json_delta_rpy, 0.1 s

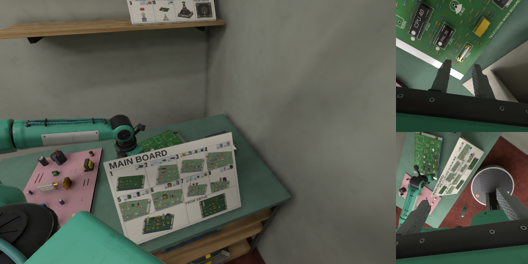R 459 76 1499, 8 18 -98, -4 -98 -19, 110. L 418 478 867, 1 1 -100, -8 -100 -1, 35. Base. Camera 130 42 1442, 68 35 -65, 45 -89 0

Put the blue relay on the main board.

{"left": {"position": {"x": -22.6, "y": 14.7, "z": 0.0}, "rotation": {"roll": 0.0, "pitch": 0.1, "yaw": 3.3}}}
